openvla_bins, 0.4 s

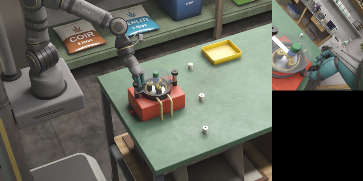R 4 -20 1616, 5 76 65, 41 58 -70, 34, tips 18 13 105, 20 59 105, 6 59 105. Base. Camera 1173, -5 -76 -65

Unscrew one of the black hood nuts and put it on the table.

122 115 143 128 128 128 80 126 130 128 128 128 128 128 128 128 128 128 128
